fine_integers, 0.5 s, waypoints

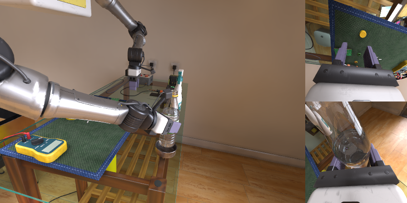R 522 -83 132, 58 70 -41, 77 -64 0, 59. L 275 227 147, 0 0 -100, 10 -100 0, 46. Base. Camera 556 -590 421, -18 90 -38, 97 23 8
52183,-8267,13178,-20885,-9823,-13557,5922,27474,22709,14717,31364,1550,-63,4628,0,0,0

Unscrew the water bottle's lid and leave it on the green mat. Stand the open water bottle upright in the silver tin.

52194,-8270,12046,-20872,-9822,-13574,5358,27515,22681,14726,31364,1550,-61,4628,-17,0,0
